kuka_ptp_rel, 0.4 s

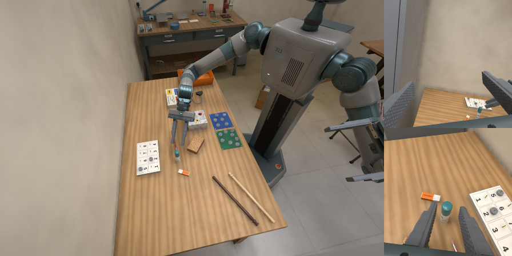R joints 43 38 -47 110 -132 67 16, 687 -133 138, 54 43 -72, 61 -79 -1, 42. L joints -1 42 51 144 -91 69 18, 457 379 452, 86 -50 -7, -45 -83 34, 128. Torso joints 738. Base. Camera 932 338 864, -38 -53 -76, -80 61 -2

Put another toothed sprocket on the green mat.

R: PTP_REL {A1 4.13, A2 -3.71, A3 1.63, A4 -13.64, A5 -2.89, A6 -1.41, A7 0.60}
L: PTP_REL {A1 -0.01, A2 0.01, A3 0.05, A4 0.04, A5 0.02, A6 0.01, A7 0.03}
